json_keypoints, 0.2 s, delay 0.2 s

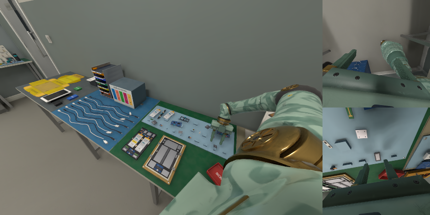R 194 -566 951, -20 40 -89, -90 -43 0, 43. L 298 398 1162, 0 0 -100, 0 -100 0, 110. Base. Camera 95 -53 1529, 62 -48 -62, -62 -79 0
{"right": {"points": [217.7, -614.3, 1058.6, 222.3, -552.2, 951.3, 165.7, -579.5, 951.5]}, "left": {"points": [298.7, 398.4, 1281.6, 298.4, 332.9, 1161.9, 298.3, 462.9, 1161.4]}, "base": [0.0, 0.0, 0.000]}

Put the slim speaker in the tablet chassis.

{"right": {"points": [210.2, -623.3, 1042.9, 217.6, -560.0, 936.5, 159.4, -583.8, 936.9]}, "left": {"points": [299.0, 398.6, 1281.4, 298.7, 333.1, 1161.6, 298.6, 463.1, 1161.2]}, "base": [-0.1, -0.3, 0.000]}
